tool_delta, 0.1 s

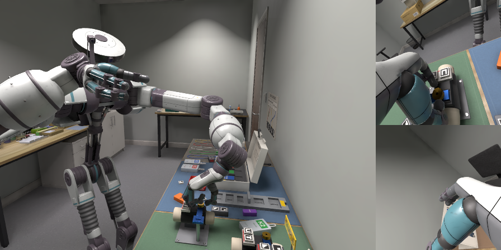R -136 31 604, 97 17 -15, -18 13 -98, 119, tips 21 -14 152, 30 130 154, 6 130 155. L 52 524 843, 1 100 1, 99 -1 14, 19, tips 24 -31 133, 25 -85 135, 9 -55 93. Base. Camera 626, 0 22 97, 100 0 0

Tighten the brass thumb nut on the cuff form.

R499500500500500500500t500500500 L500502501501499459501t500500500i500499500m500500500 B500500500
